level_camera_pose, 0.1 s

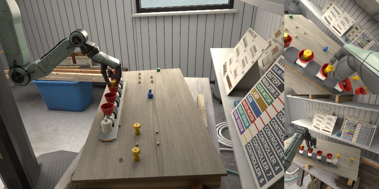R -172 412 1004, 0 100 0, 100 0 2, 9, tips 13 35 149, 26 73 150, 8 54 84, -14 50 74. Base. Camera 1264, -3 44 90, 100 7 0
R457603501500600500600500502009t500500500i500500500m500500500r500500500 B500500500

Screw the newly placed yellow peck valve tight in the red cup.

R457603501500600500600500502000t510509498i496492498m500500499r500500499
